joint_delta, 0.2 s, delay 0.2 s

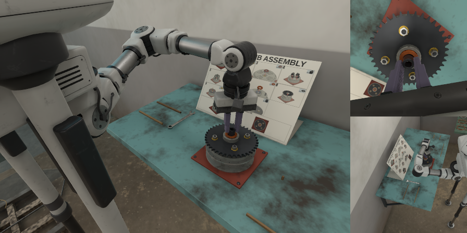R joints -11 105 84 120 74 88 41, 498 -318 126, 1 1 -100, -49 87 0, 20. Torso joints 598. Base. Camera 3 -415 500, 71 44 -55, 47 -88 -9

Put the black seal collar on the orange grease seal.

R499512516506501479359480 B500500500
